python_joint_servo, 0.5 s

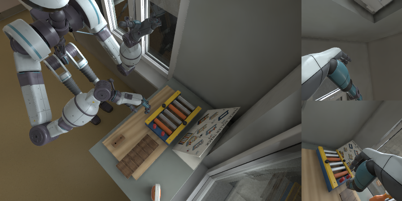R joints 72 34 -41 123 35 -76 23, 719 -33 1025, 33 9 -94, 78 54 32, 42, tips 21 26 153, 30 89 155, 6 89 155. L joints 54 5 -5 138 11 -23 114, 585 127 1448, 18 -66 73, -78 -55 -30, 119, tips 21 14 152, 30 -130 154, 6 -130 154. Torso joints 437. Base. Camera 1028 -362 1937, -29 39 -87, 78 62 2
right.servo_j([1.260, 0.597, -0.710, 2.149, 0.606, -1.320, 0.409])
right.gripper.move(0.042)
right.move_thumb(0.021, 0.026, 0.153)
right.move_index(0.030, 0.089, 0.155)
right.move_middle(0.006, 0.089, 0.155)
left.servo_j([0.935, 0.095, -0.087, 2.416, 0.189, -0.406, 1.994])
left.gripper.move(0.119)
left.move_thumb(0.021, 0.014, 0.152)
left.move_index(0.030, -0.130, 0.154)
left.move_middle(0.006, -0.130, 0.154)
torso.move(0.437)
base.move(0.000, 0.000, 0.000)

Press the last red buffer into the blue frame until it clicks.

finish()
